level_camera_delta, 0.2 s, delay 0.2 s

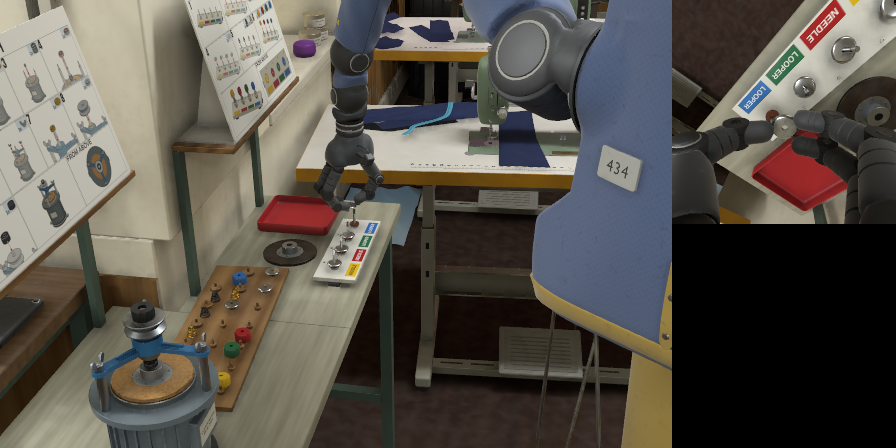R -2 851 1834, -3 100 7, -88 1 -47, 19, tips 0 -22 159, 15 19 160, -15 19 160. Base. Camera 936, -2 44 90, 100 4 0

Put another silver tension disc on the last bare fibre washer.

R510509523500502500496t500502499i500499499m500499499 B500500500
